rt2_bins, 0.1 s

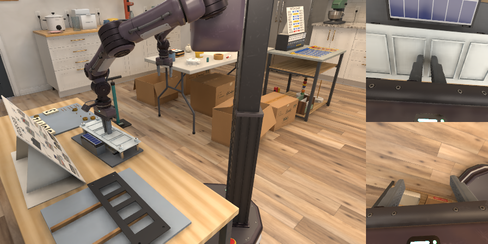R 373 -670 117, 0 0 -100, -94 34 0, 85. L 516 71 68, 0 0 -100, 80 -59 0, 14. Base. Camera 67 1029 618, 9 -89 -46, -99 -10 -1

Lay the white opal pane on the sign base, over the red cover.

0 128 128 128 128 128 128 58 128 128 126 128 128 128 255 128 128 128
